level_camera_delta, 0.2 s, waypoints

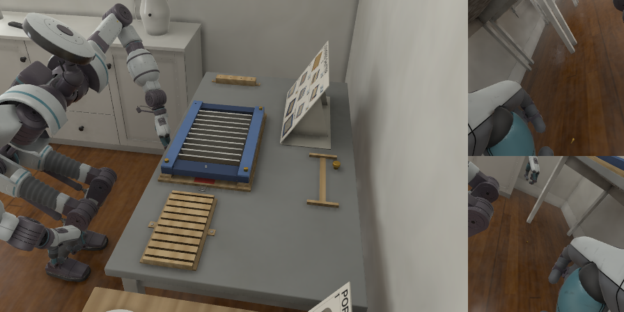R -551 1145 979, 0 100 0, 61 0 79, 29, tips 24 24 134, 24 93 136, 9 55 93. L -343 1260 1795, 10 99 3, -37 1 93, 13, tips 24 -35 133, 26 -82 135, 9 -54 93. Base. Camera 1736, 0 59 81, 100 0 0

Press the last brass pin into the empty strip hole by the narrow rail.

R500500500500500500501t500500500i500501500m500500499 L516535483500500499499t500500500i501501500m500500500 B501500500
